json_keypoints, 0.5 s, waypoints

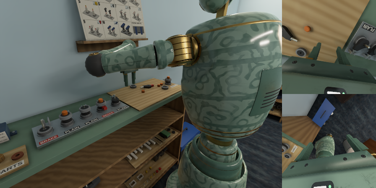R 410 -377 177, 0 0 -100, -38 -93 0, 110. L 439 296 96, -2 1 -100, -35 94 2, 52. Base. Camera -303 610 371, 81 -43 -40, -47 -88 -2
{"right": {"points": [410.2, -377.1, 297.3, 434.1, -316.8, 177.2, 385.2, -437.2, 177.4]}, "left": {"points": [441.5, 294.2, 215.8, 426.7, 329.5, 96.6, 452.0, 262.4, 95.1]}, "base": [0.0, 0.0, 0.000]}

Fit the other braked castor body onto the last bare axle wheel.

{"right": {"points": [409.5, -376.7, 297.6, 433.4, -316.3, 177.6, 384.6, -436.8, 177.6]}, "left": {"points": [474.3, 206.8, 198.7, 490.8, 239.2, 78.8, 455.5, 176.7, 78.5]}, "base": [0.1, 0.0, -0.001]}
